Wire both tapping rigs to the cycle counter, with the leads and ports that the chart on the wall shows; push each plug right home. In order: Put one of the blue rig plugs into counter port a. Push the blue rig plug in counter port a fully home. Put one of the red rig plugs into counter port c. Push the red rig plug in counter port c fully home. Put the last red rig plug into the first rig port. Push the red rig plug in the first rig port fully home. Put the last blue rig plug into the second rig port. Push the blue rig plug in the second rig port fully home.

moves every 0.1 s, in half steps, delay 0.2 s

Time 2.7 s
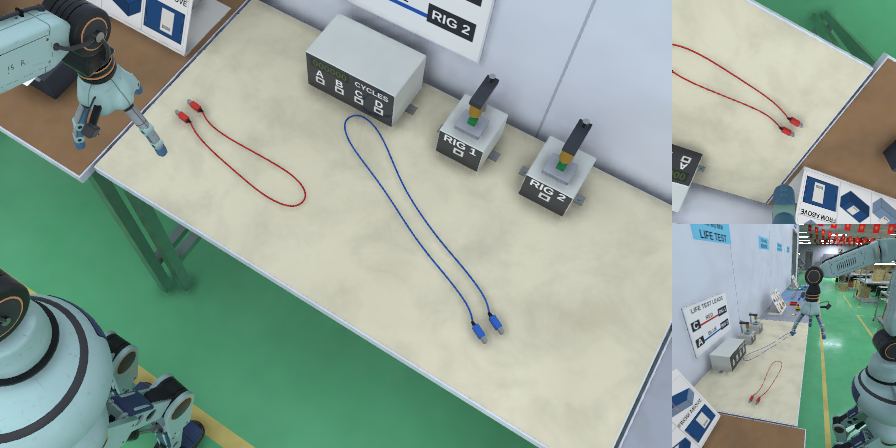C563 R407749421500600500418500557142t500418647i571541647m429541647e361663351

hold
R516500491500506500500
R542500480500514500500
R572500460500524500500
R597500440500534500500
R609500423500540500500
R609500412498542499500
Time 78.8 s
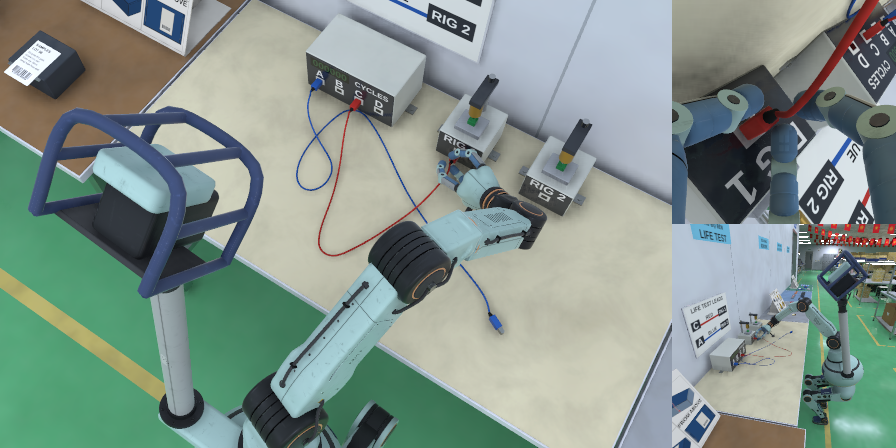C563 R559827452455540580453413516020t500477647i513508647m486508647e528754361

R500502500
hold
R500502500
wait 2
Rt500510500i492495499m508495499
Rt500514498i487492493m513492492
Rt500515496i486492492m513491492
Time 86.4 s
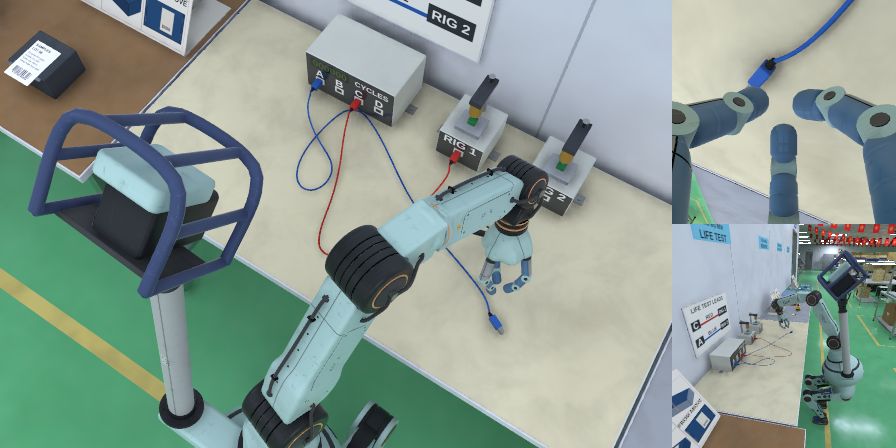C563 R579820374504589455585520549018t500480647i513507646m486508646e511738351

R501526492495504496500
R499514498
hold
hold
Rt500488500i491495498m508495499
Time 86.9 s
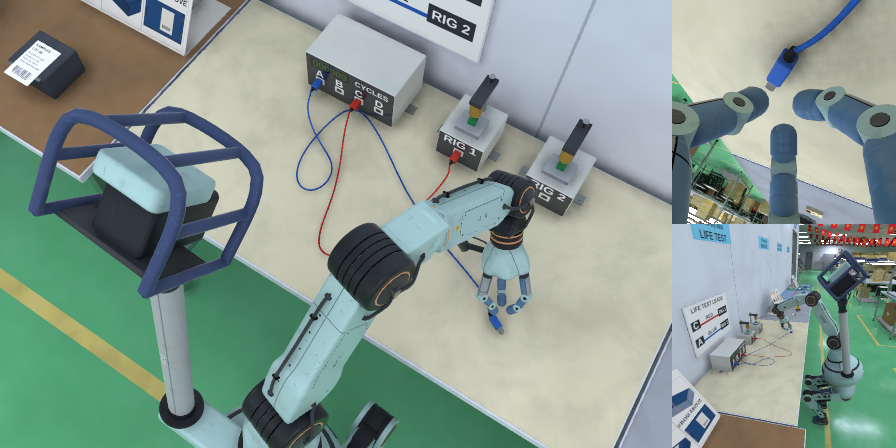C563 R580826370508585447590516539018t500480647i513507646m486508646e512740353

Ri486492492m510494496
Rt500487500i486492492m511494496
Rt500491500i490495493m507496496
hold
hold
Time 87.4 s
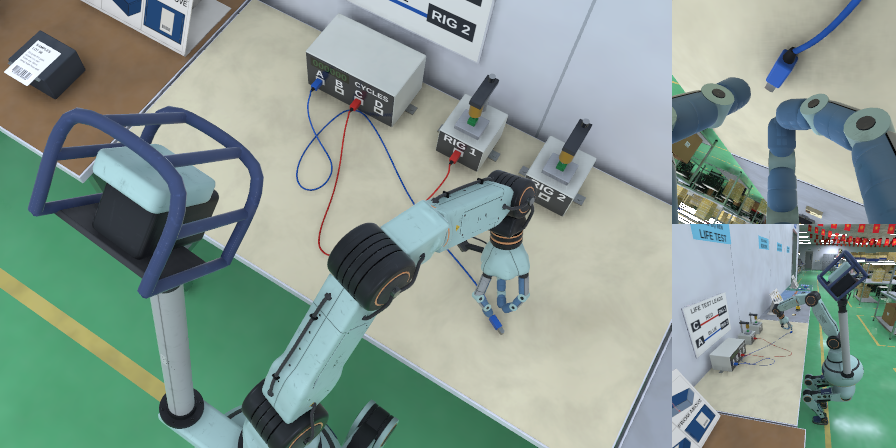C563 R580826370508585447590516540015t500465647i504500642m492502645e512740353

hold
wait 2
R503512498
R505526494502498499500
R504540492
R503544493502498499500
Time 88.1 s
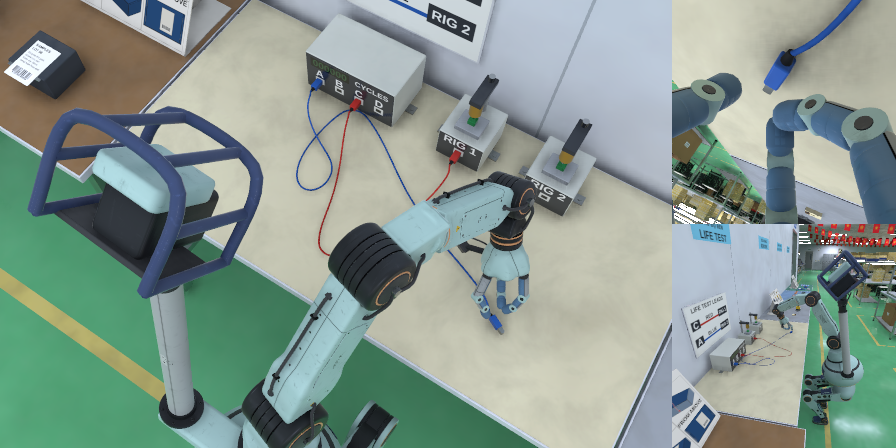C563 R580828369508585448590516540016t500463647i503499641m492501645e513740353

R502536496
R502524499
hold
hold
Ri489498493
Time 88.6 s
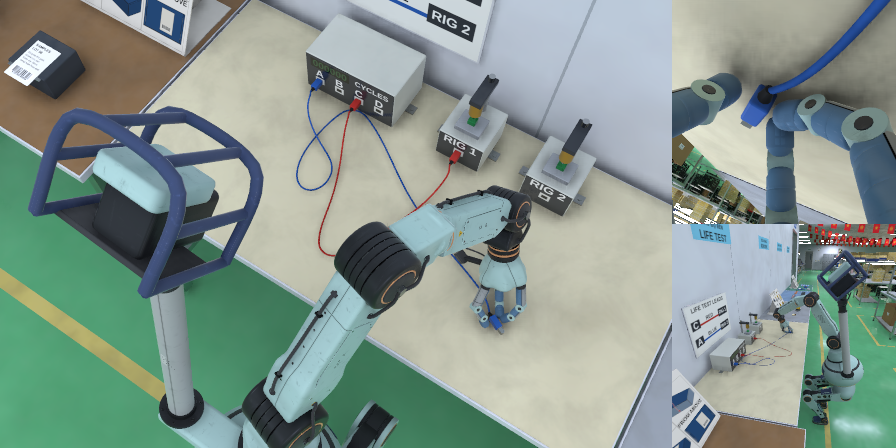C563 R581836368509585448590515541016t500463647i503499641m492501645e515742354

Ri491499494
Rt500510500i493499496
Rt500507504
Rt500507504i494499497
R500502500t500509502
Rt500511501
Rt500514499
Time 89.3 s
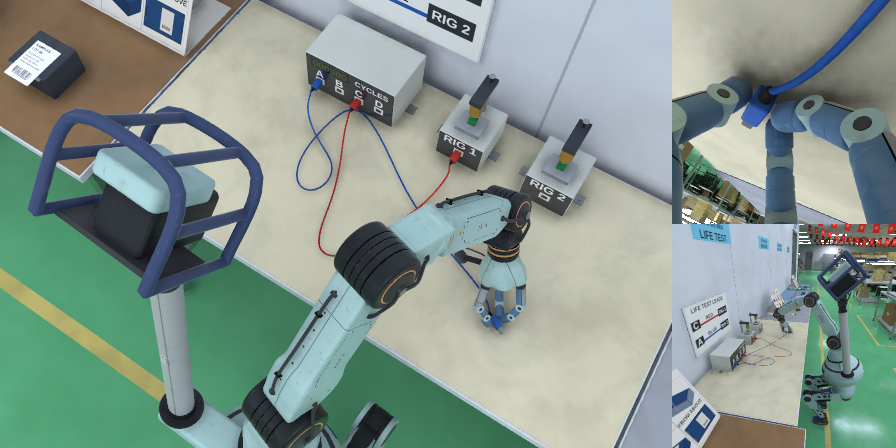C563 R581836368509585448590515541012t500470651i503498640m492501645e514741354

Rt500514498
hold
Ri494499496
hold
hold
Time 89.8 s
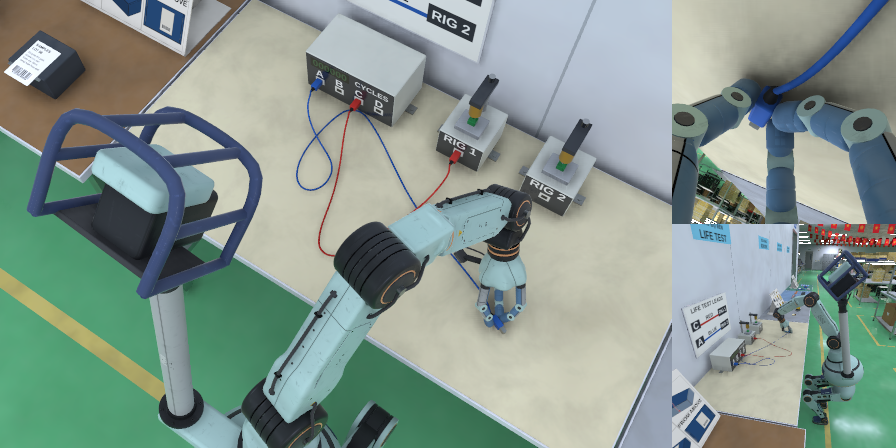C563 R580835368508585448590516541008t500475652i502500641m492502645e515742354

hold
R504478502
R507452507504498502500
R520446515516488516500t500510498
R535460526531476530500t500511498
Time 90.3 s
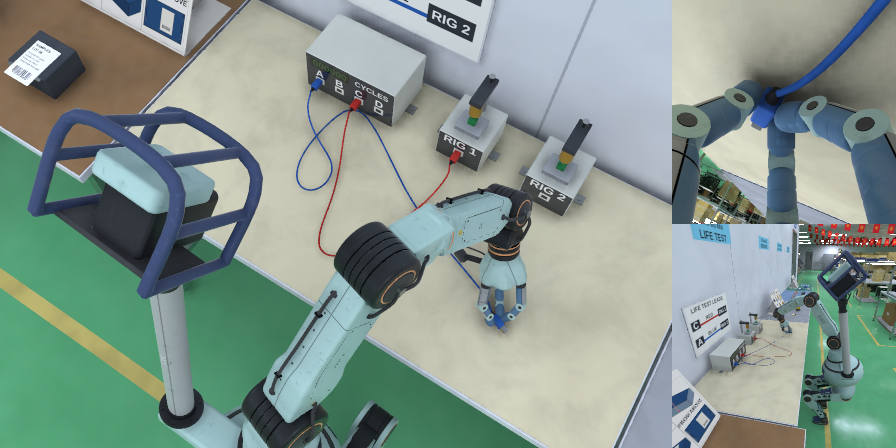C563 R581832369508585448590516541007t500478652i503502641m492503645e514741353

R543474531541468535500t500512497
R543482531547464536500t500512497
R542488529550462533500t500512497
R541492527552460529500t500512497
R538494527557460526500t500513497
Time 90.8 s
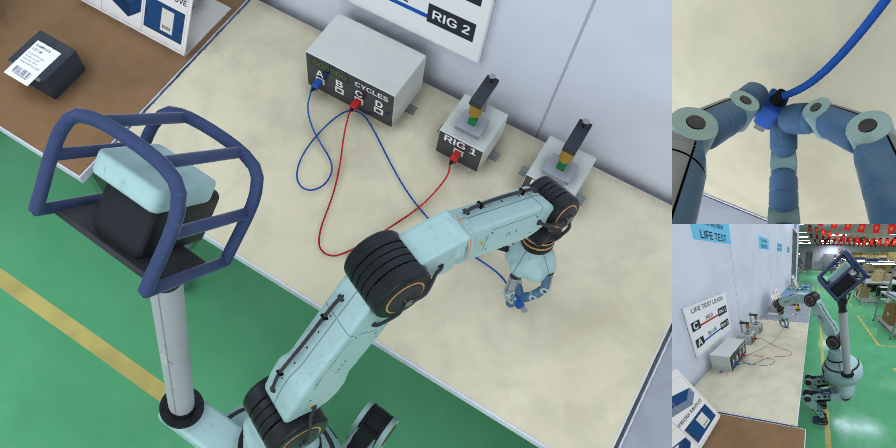C563 R590824376492597479570521568007t500480653i503504641m492505646e522743350

R537494525558462520500
R536496524560462517500t500513497
R536498524562462513500t500513496
R536498524565466509500
R534498525567468505500
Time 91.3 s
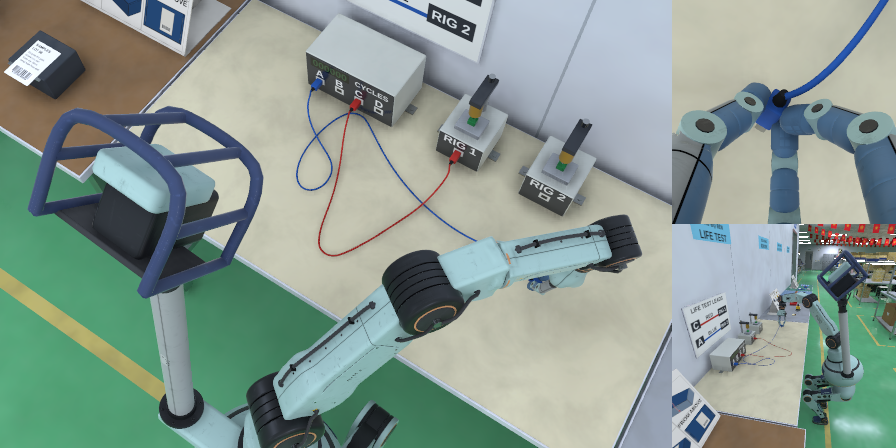C563 R599822385472593523538488592007t500482654i502505642m491506646e536752344

R535500526568470499500
R535500526568472496500
R535502529569476494500
R537502533569480491500
R538502537570484488500
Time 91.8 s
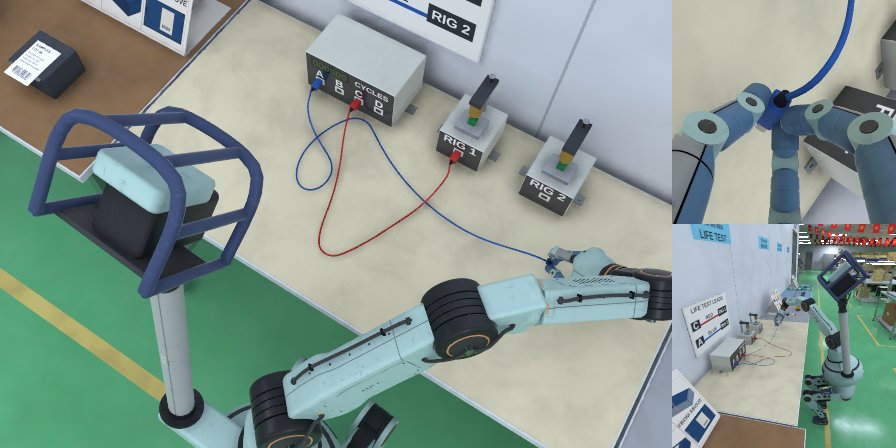C563 R609820393459566563511435575007t500482654i502505642m491506646e551767339

R536504541570488485500
R528508544558494489500
R516512545543498492500
R505514538524500496500
R497512527509500499500
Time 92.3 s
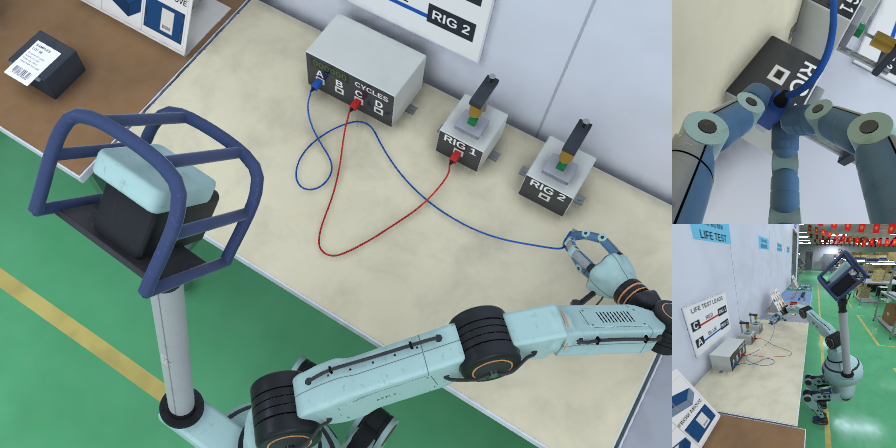C563 R618820404455528585494404528007t500482654i502505642m491506646e562788338

R496508515
hold
hold
hold
R490504507
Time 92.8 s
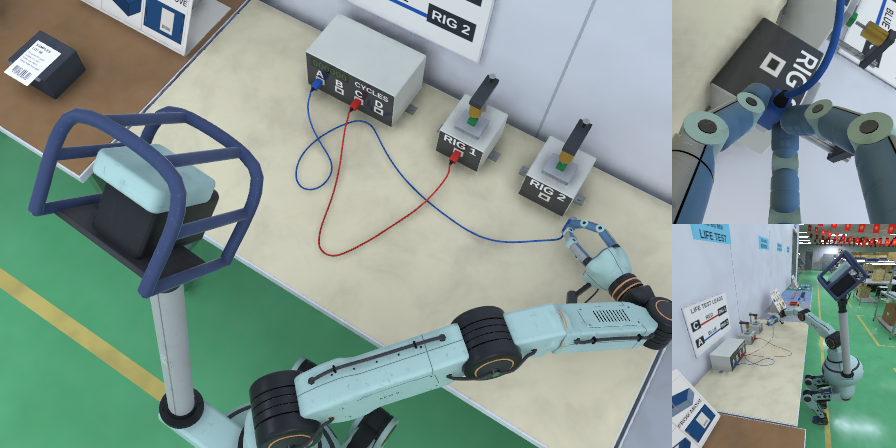C563 R618822409455522587493403521007t500482654i502505642m491506646e562790339

R477508516
R464512525500498497500
R454514532502496496500
R452516536502496496500
R456516535
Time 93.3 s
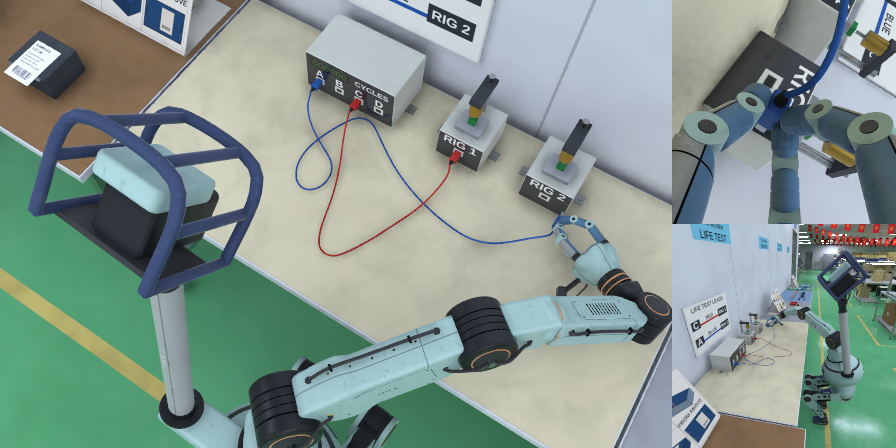C563 R610824414455522587492402520007t500482654i502505642m491506646e558783343

R470512533500498497500
R486506529
R498504521500498500500
R504502512
hold
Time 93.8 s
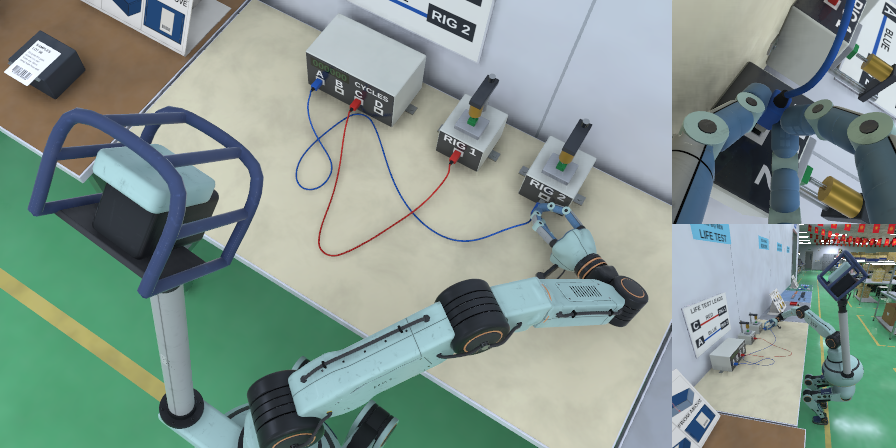C563 R604827422454522586489402519007t500482654i502505642m491506646e555780348

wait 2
R501500502
R502500503500500497500
R503500505
R503500505
R505500507
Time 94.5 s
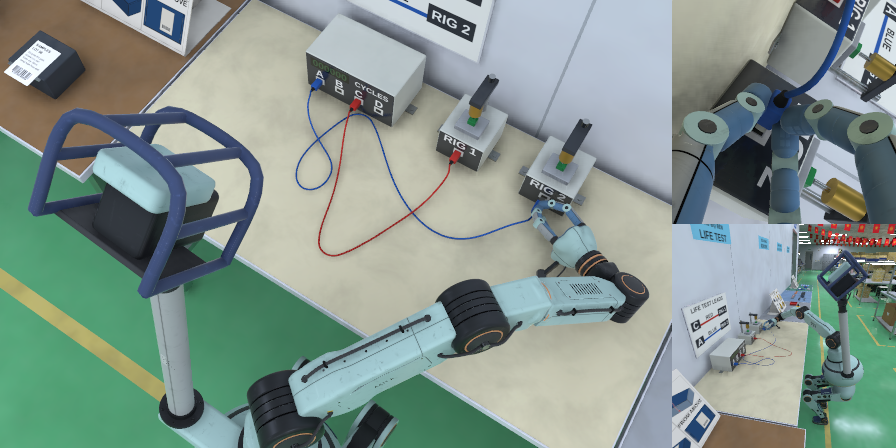C563 R605827423454522586488402519007t500482654i502505642m491506646e556782348

R505500507
R503500505i494492495
R502500506i492490493
R502500506i491488491
R505500507
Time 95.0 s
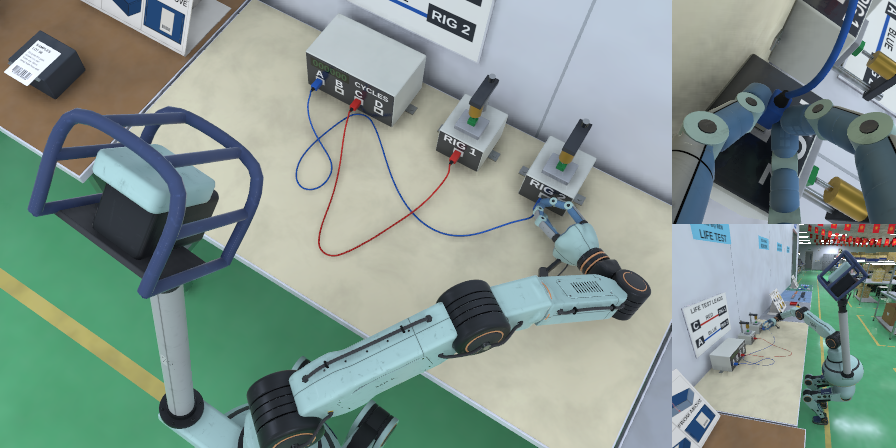C563 R606827424454522586488402519007t500482654i502505642m491506646e556783348

R505500507
R503500508i491489492
R503500508
R504500509
R503500508497502500500
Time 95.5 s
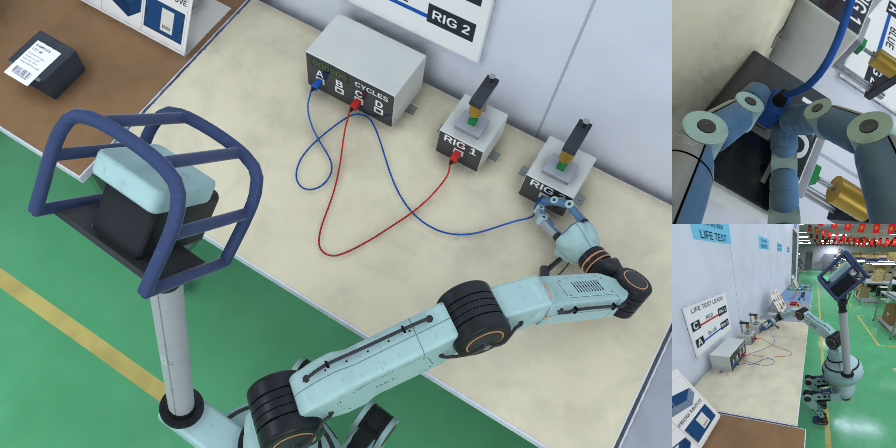C563 R606827425454522586488402519006t500481654i502504641m491505646e557785349

R500498507493502500500
R499496506488504501500
R498496504487504499500
R498498501490502500500
hold
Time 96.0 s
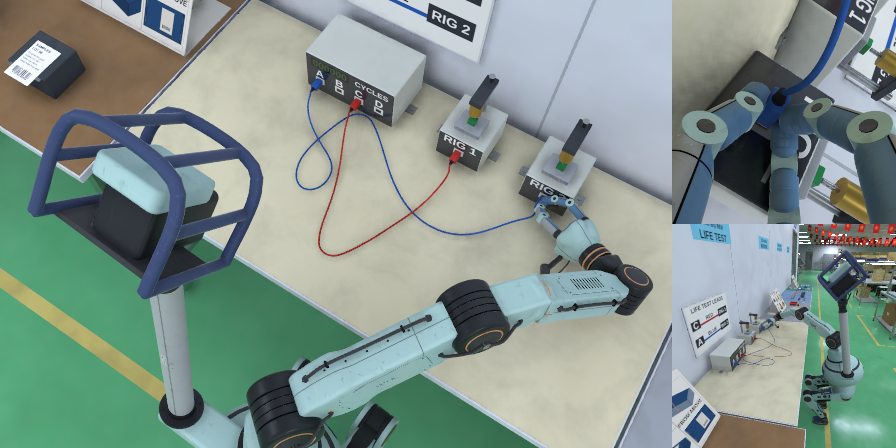C563 R606826426455527585489404525006t500481654i502504641m491505646e555782349

hold
Rt500497499i508504503m497502501
R500500503t500492499i511505504
Rt500492499i511506505
Rt500492498i509506503m494502502
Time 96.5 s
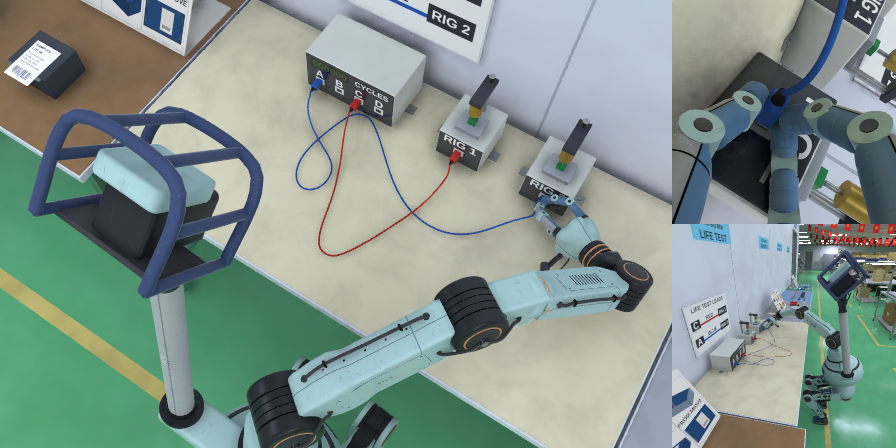C563 R606826426455530584489405528012t500478653i507506643m491506646e555781349

Rt500495499i503502501m492503502
Rt500499500m490504503
Ri499499499m488505503
Rm487506504
Rm486506505
Rm486507505
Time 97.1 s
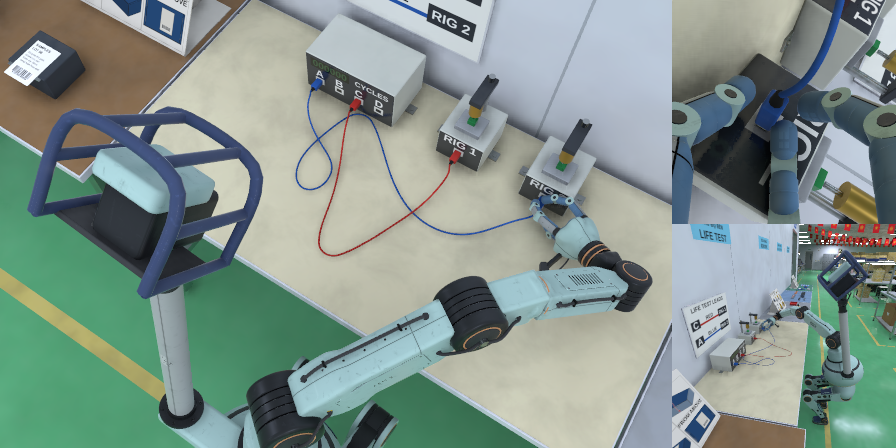C563 R606826426455530584489405528023t500471652i513510645m488507647e555781349

Rm486507505
R502498503
R502498503500500497500m487506503
R500498500501496492500m488505503
R495500496504492485500m489505502
R493502493506488474500m492505502
R489502491506484467500m497503500
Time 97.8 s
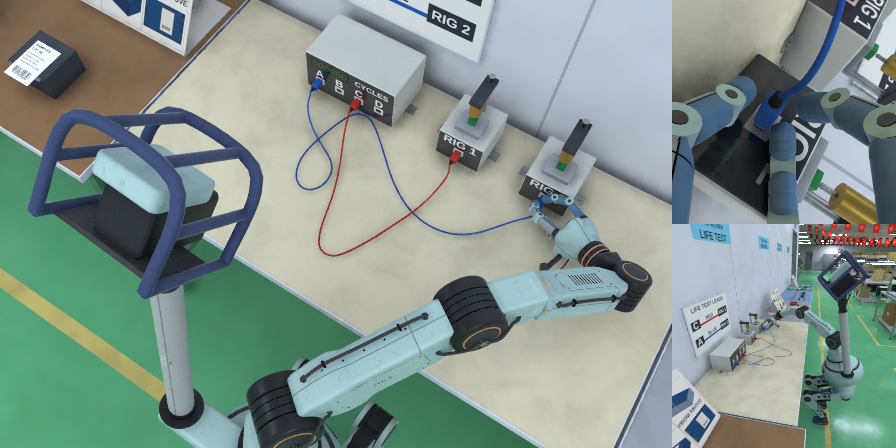C563 R605826425455531584483405526026t500471652i513510645m484508648e554780349

R489502491506484467500m506500498
R492502491505486469500t500504498i500499501
R495504493504490478500t500507496m505499499
R497502495504494488500t500507496
Rt500505497i500499501
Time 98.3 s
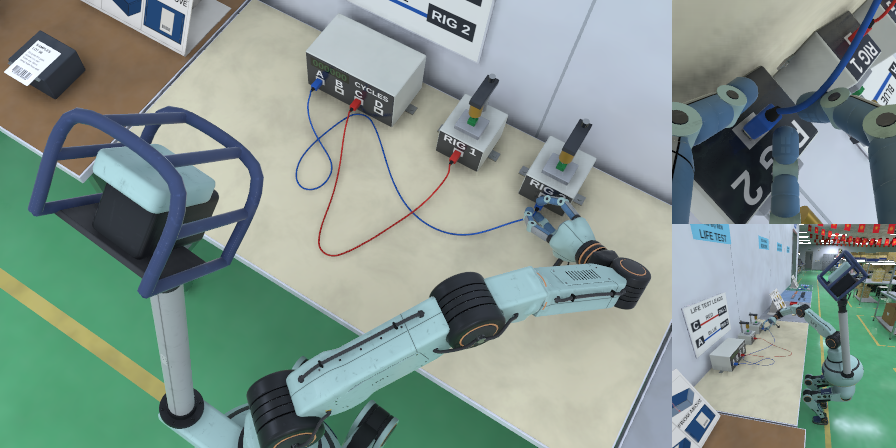C563 R603827423455539580455412518023t500475650i514509646m486510647e552776349

hold
hold
Rt500501499i500499500
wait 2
Rt500511500i491495498m509494498
Rt500515496i487492493m513491493
Rt500517494i487492492m513491492
Rt500520489i490494493m512490491
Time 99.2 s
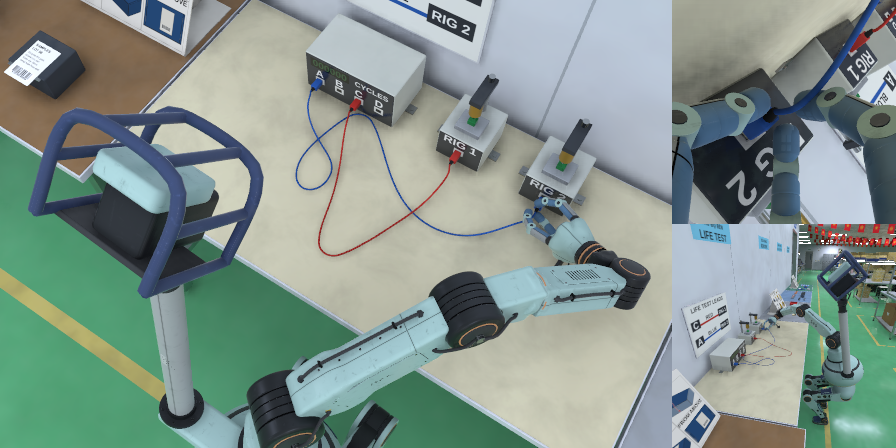C563 R603827422455539580453413516009t500486647i510506646m490507646e552775349

Rm511489491
R498500501i492494495m510488491
Rt500517491
hold
hold
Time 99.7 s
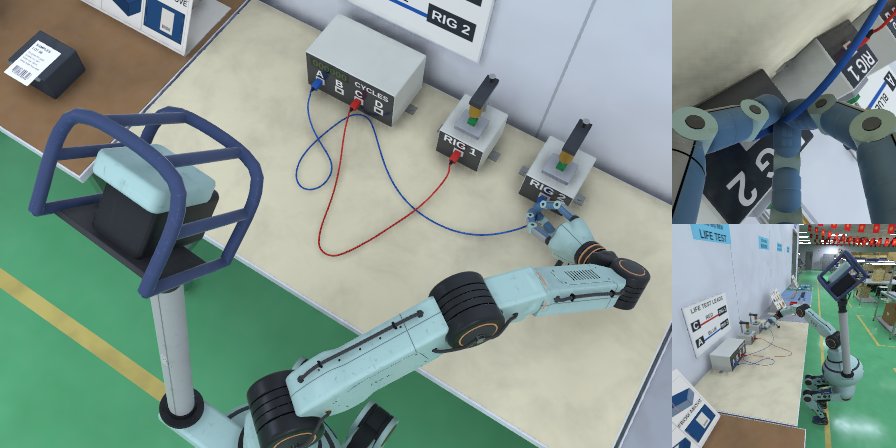C563 R603827422455539580453413516001t500490646i506505643m495505644e552775349

hold
R501502502
R502502506
R504500509
R505500511
R508500514
R509502516
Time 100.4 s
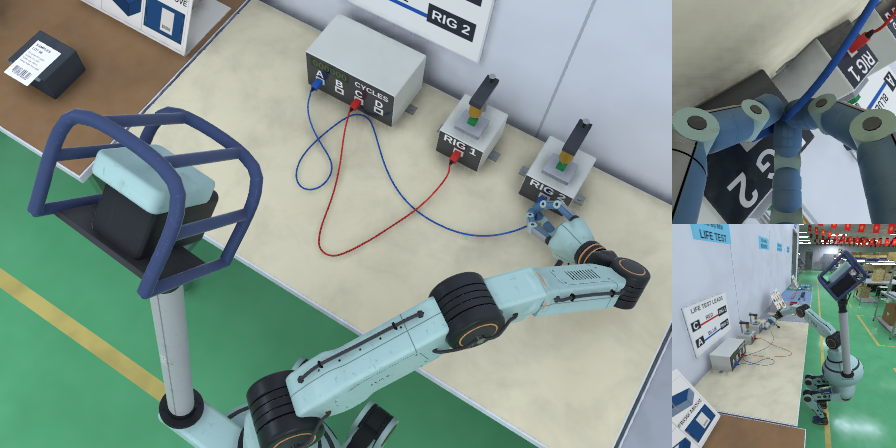C563 R603827423454539580454413516001t500491646i507505644m495506643e553776349

R510502518
R512502521
R512500524
R509500520
R510500522
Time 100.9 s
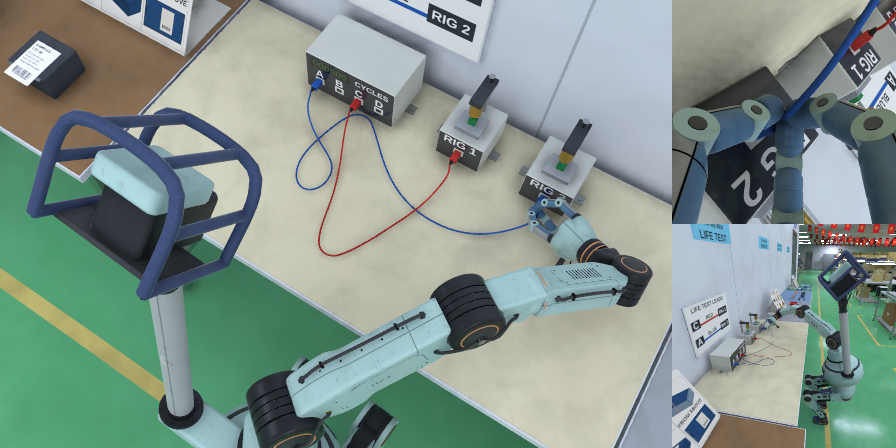C563 R604828424454540579454413517001t500491646i507506644m497507643e554779349

R510500522
hold
R503498515
R499498508
R495500503
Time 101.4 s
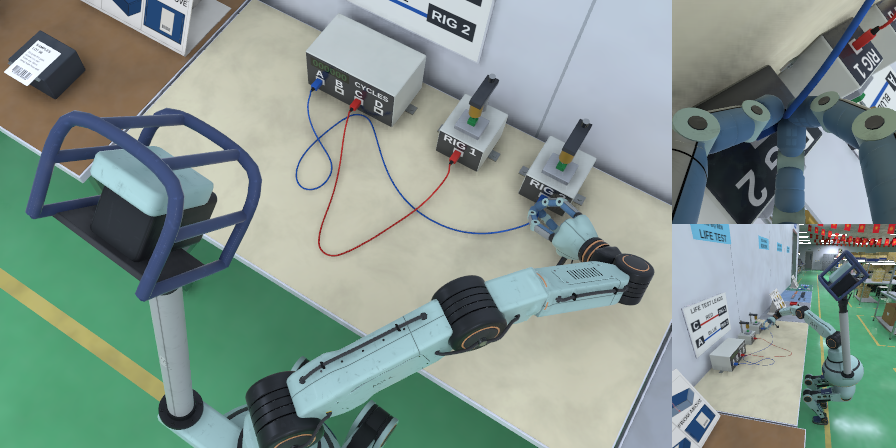C563 R604828424454540579454413517001t500491646i508506644m498507643e554779350

R496498501
hold
hold
hold
Rt500492498i505502502m490502503
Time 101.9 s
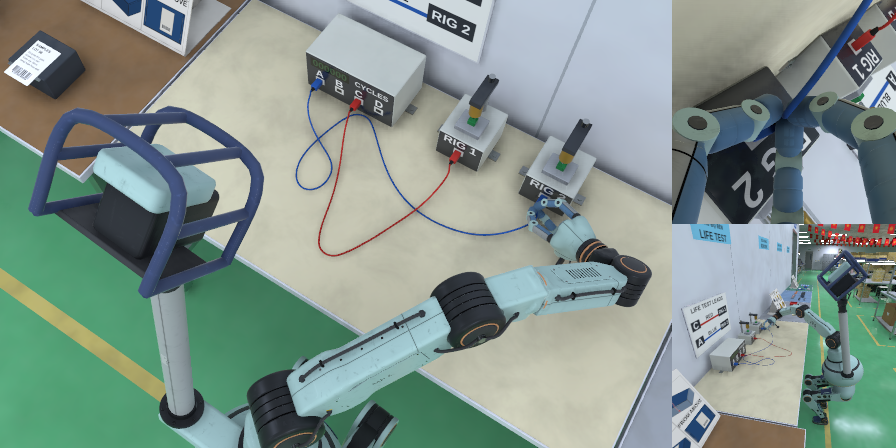C563 R604828424455540580454413517001t500491647i508505644m496506643e553777349

hold
Rt500492498m491502504
Rt500490500m486503506
Rt500495502i501501501m482501506
R501502502t500499502m481500506
Rm499500500
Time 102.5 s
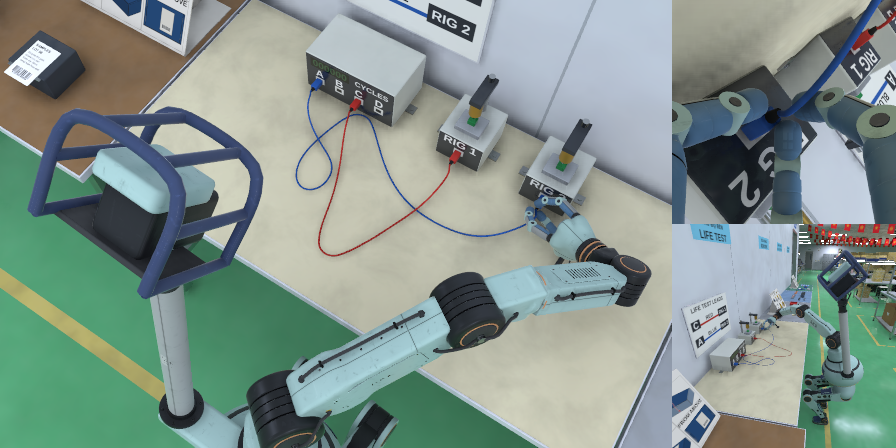C563 R604827424454539580453413516022t500477645i513507646m482508648e553777349

Rm508500497
Rm510500497
hold
hold
R506484477
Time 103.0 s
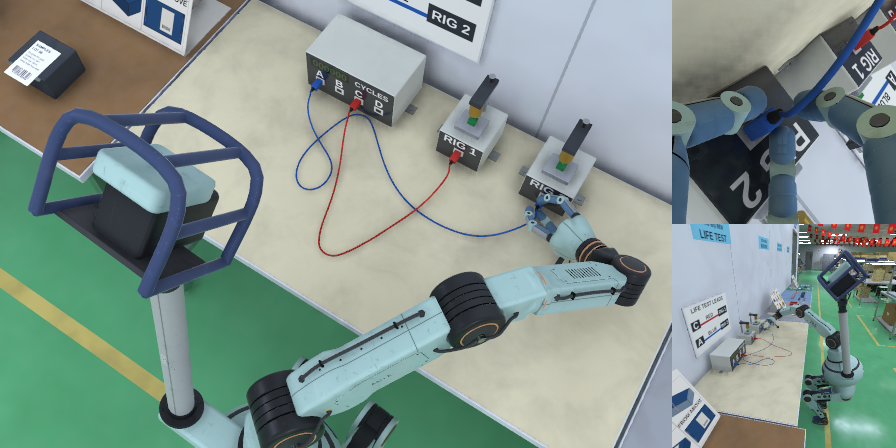C563 R604828424455539580453413516019t500479646i513508647m485508647e553777349

R510466452
R500440430m501500500
R486422417
R475422425
R472438446
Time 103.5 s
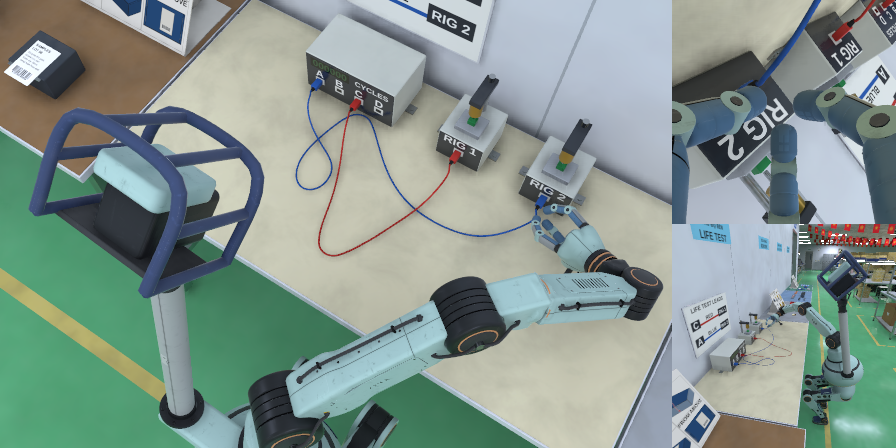C563 R603816410455539580453413517019t500479646i513508647m486508647e550767343

R479458466
R485474479
R493490490
hold
R500500500
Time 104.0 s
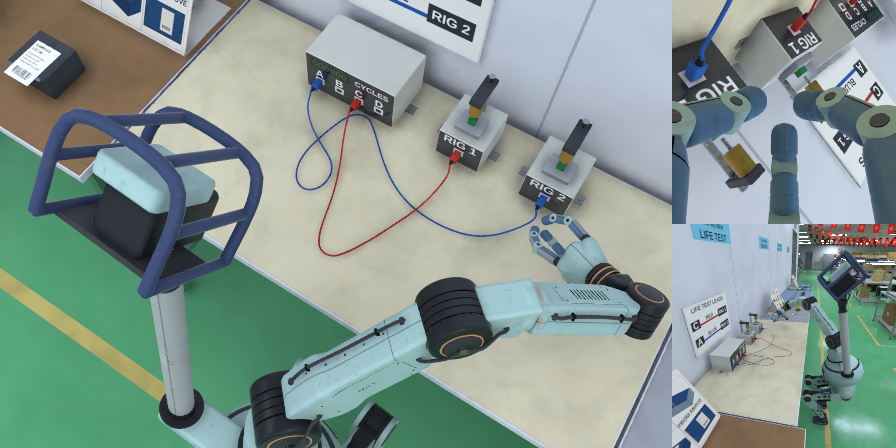C563 R598806401455539580453413517018t500479646i513508647m487508647e544758339

hold
Rt500497500i508504500m493504500
Rt500485500i518510500m482510500
Rt500476500i523513500m478513500
Rt500469501i528516501m472516501
Rt500466501i534519500m466519500
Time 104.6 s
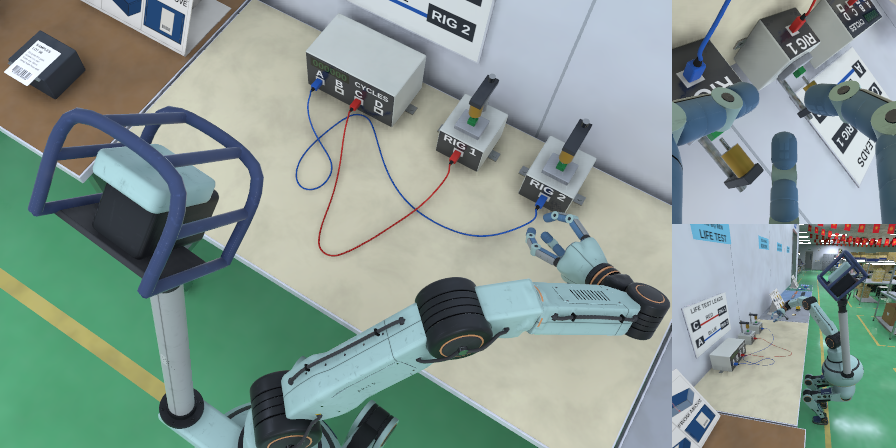C563 R598806401455539580453413516050t500465647i528516647m472516647e544758339

Rt500463499i534520499m466520499
Rt500475499
Ri512507498m487507498
Rt500499500
Rt500499500i502501500
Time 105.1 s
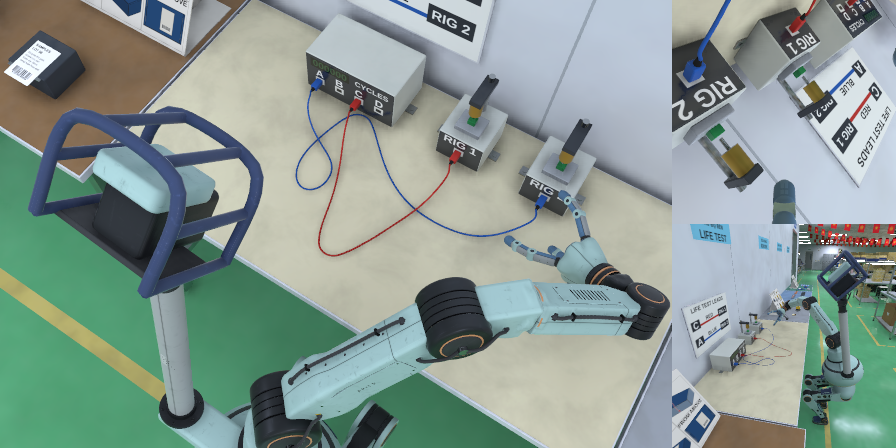C563 R598806401455539580453413516142t500419647i569540647m431540647e544758339

hold
hold
hold
hold
hold
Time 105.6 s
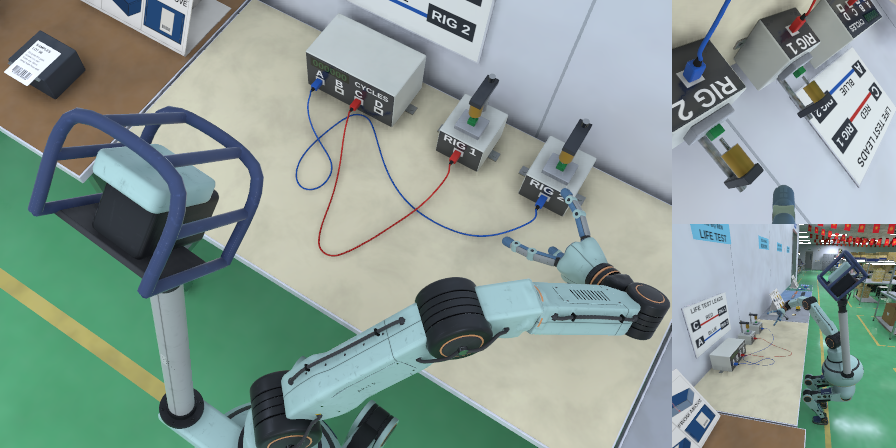C563 R598806401455539580453413516142t500417647i571541647m429541646e544758339

hold
hold
hold
hold
hold
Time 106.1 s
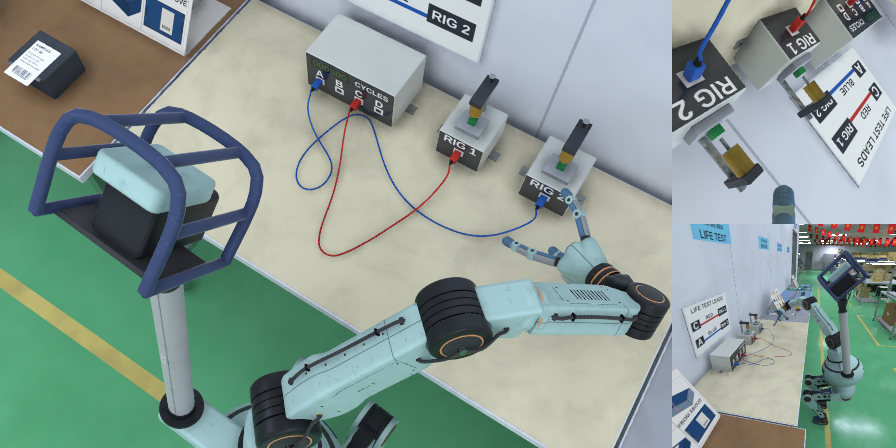C563 R598806401455539580453413516142t500417647i571541647m429541646e544758339

done
